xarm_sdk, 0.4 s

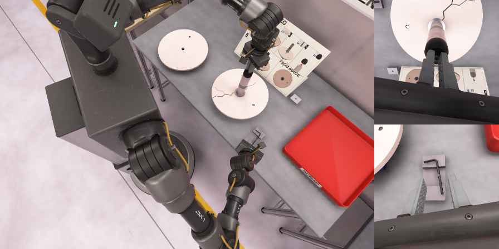R 498 -280 95, 68 33 -65, 44 -90 0, 36. L 580 4 288, 0 0 -100, -7 100 0, 9. Base. Camera 124 -399 1086, 11 33 -94, 91 -41 -3
right.set_servo_cartesian([498.0, -279.9, 95.3, 179.6, -49.2, 26.6])
right.set_gripper_position(276)
left.set_servo_cartesian([579.9, 3.6, 287.5, -179.9, -0.2, -175.9])
left.set_gripper_position(66)
base.move(0.0, 0.0, 0.0)

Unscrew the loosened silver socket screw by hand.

right.set_servo_cartesian([498.6, -279.8, 95.1, 179.6, -49.2, 26.6])
left.set_servo_cartesian([581.1, 3.1, 287.4, -179.9, -0.2, -119.2])
left.set_gripper_position(0)
